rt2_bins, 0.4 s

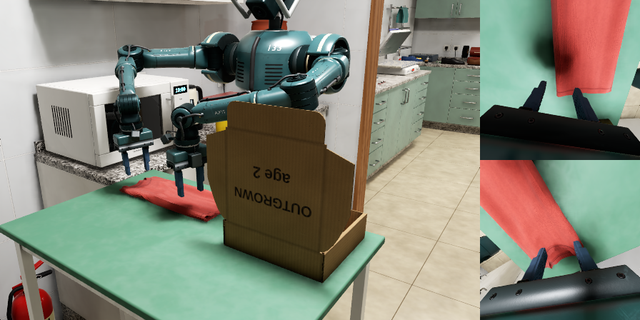R 454 -235 86, -5 0 -100, 94 -33 -5, 52. L 478 18 85, -2 1 -100, -96 27 2, 52. Base. Camera 1254 770 528, -76 -57 -32, -60 80 0

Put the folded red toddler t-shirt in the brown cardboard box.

0 118 136 136 125 119 109 134 124 119 136 128 124 114 134 128 128 128
